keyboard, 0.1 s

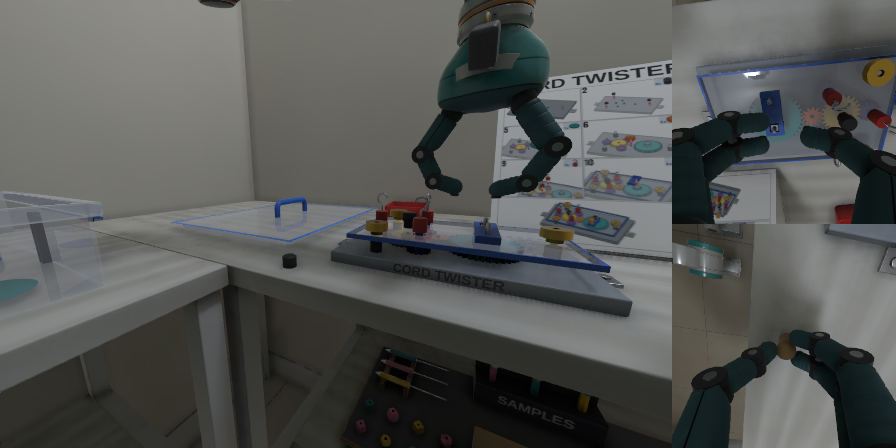R 297 54 89, 0 100 0, 27 0 96, 11, tips 0 -15 146, 12 13 147, -12 14 147. L 149 24 257, 2 100 1, -80 1 60, 25, tips 0 22 129, 12 -20 130, -12 -20 130. Base. Head 28 12. Camera 104, 0 21 98, 100 0 0

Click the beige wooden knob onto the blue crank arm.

R> a11 r14 w12 x11 thumb 0 2 -1 index 0 -1 -1 middle 0 -1 -1 L> a23 r6 w4 e6
